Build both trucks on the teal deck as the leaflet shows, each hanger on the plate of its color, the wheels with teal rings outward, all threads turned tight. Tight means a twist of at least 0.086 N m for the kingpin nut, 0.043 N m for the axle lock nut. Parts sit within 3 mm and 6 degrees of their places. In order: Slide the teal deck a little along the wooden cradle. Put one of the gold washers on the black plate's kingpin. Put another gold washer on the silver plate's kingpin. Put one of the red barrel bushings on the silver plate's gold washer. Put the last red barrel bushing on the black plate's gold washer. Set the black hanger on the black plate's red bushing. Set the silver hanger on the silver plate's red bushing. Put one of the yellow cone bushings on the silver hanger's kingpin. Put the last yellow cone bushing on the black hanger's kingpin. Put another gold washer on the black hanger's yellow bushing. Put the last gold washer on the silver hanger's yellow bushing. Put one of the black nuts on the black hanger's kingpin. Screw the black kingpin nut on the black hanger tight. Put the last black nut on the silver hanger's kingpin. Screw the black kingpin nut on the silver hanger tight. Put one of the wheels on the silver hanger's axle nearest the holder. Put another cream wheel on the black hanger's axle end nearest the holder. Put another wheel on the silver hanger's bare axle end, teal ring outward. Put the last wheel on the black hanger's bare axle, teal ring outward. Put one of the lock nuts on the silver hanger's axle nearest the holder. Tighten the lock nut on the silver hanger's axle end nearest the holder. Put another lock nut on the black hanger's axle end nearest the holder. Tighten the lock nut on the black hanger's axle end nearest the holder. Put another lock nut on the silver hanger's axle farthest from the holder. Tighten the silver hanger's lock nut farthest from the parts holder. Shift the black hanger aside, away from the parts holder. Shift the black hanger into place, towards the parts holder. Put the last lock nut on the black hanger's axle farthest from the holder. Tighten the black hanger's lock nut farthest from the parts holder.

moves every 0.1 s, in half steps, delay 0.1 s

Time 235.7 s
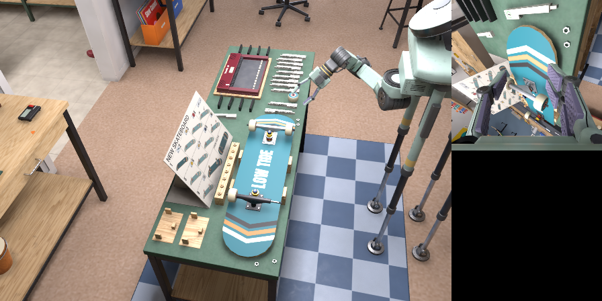C546 R567803614430568479569555453064e653817684

R510532583468506487500
R513540599465502486500
R514542607464502485500e553576469
R515544609463502483500
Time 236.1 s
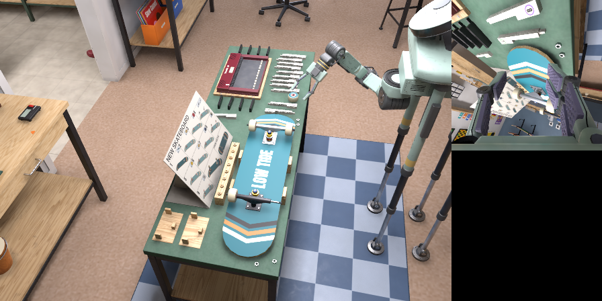C546 R570810632435568465570535438064e664832680

R515544609463504483500
R513542603466504484500
R511536592470502486500
R508528573476502489500
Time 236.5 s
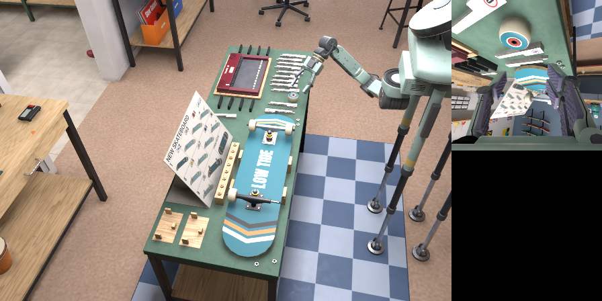C546 R573819654442564449572509431064e672843675

R504516540486502492500
R501504513
hold
hold
